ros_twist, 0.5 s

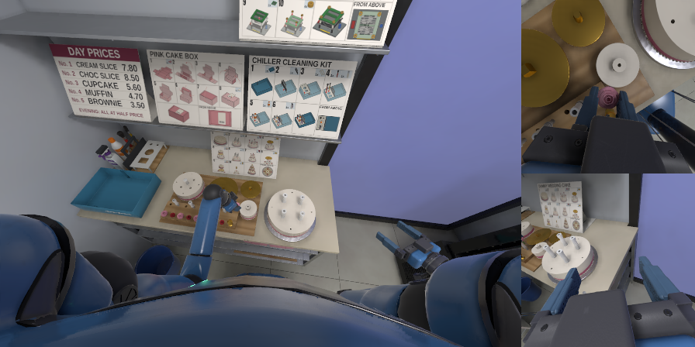R 332 -464 291, 81 42 -41, 46 -89 1, 94. L 463 153 138, 22 -25 -94, -74 -67 0, 31. Base. Camera 103 5 940, 58 4 -82, 7 -100 0

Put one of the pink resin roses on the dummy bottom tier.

right_twist: {linear: {x: 0.000, y: 0.000, z: 0.000}, angular: {x: 0.00, y: 0.00, z: 0.00}}
right_gripper: {position: 0.094}
left_twist: {linear: {x: 0.090, y: -0.212, z: 0.045}, angular: {x: 0.00, y: -0.01, z: 0.26}}
left_gripper: {position: 0.001}
cmd_vel: {linear: {x: 0.000, y: 0.000}, angular: {z: 0.000}}
